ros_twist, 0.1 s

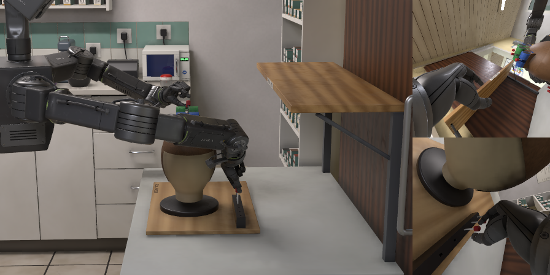R 607 -220 91, 34 0 -94, -1 100 0, 12, tips 13 22 104, 13 57 106, 5 36 62, -8 34 55, -18 33 50. L 576 187 266, 52 -78 -35, 11 47 -87, 21, tips 12 -16 105, 12 -62 105, 6 -37 62, -8 -34 56, -18 -33 50. Camera 17 -1945 661, 27 93 -23, 96 -28 0

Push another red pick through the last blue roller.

right_twist: {linear: {x: 0.002, y: 0.004, z: -0.008}, angular: {x: 0.00, y: 0.00, z: 0.00}}
right_gripper: {position: 0.009}
right_thumb: {thumb_x: -0.001, thumb_y: 0.032, thumb_z: 0.000}
right_index: {index_x: 0.002, index_y: -0.048, index_z: 0.000}
right_middle: {middle_x: 0.000, middle_y: 0.000, middle_z: 0.000}
right_ring: {ring_x: 0.000, ring_y: 0.000, ring_z: 0.000}
right_little: {little_x: 0.000, little_y: 0.000, little_z: 0.000}
left_twist: {linear: {x: 0.000, y: 0.000, z: 0.000}, angular: {x: 0.00, y: 0.00, z: 0.00}}
left_gripper: {position: 0.021}
left_thumb: {thumb_x: 0.000, thumb_y: 0.000, thumb_z: 0.000}
left_index: {index_x: 0.000, index_y: 0.000, index_z: 0.000}
left_middle: {middle_x: 0.000, middle_y: 0.000, middle_z: 0.000}
left_ring: {ring_x: 0.000, ring_y: 0.000, ring_z: 0.000}
left_little: {little_x: 0.000, little_y: 0.000, little_z: 0.000}
